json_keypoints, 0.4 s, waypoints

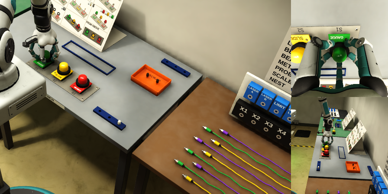R 476 288 44, 0 0 -100, 79 62 0, 53, tips 0 -34 147, 32 -10 147, 20 28 147, -21 28 146, -32 -11 147. Base. Camera -356 -773 1214, 59 36 -72, 63 -77 13
{"arm": {"points": [475.6, 287.3, 163.6, 447.1, 265.1, 43.5, 504.7, 310.1, 43.8], "thumb": [0.0, -34.2, 146.9], "index": [32.3, -10.0, 146.6], "middle": [20.3, 28.4, 146.9], "ring": [-20.6, 27.7, 146.4], "little": [-32.4, -10.8, 146.9]}, "base": [0.0, 0.0, 0.000]}

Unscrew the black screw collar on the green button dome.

{"arm": {"points": [476.4, 287.3, 163.9, 474.6, 258.3, 43.8, 477.7, 316.9, 44.0], "thumb": [0.0, -28.4, 145.1], "index": [26.0, -8.5, 144.0], "middle": [16.7, 22.0, 144.2], "ring": [-17.4, 23.0, 145.0], "little": [-23.8, -8.3, 144.0]}, "base": [-0.1, 0.0, 0.000]}
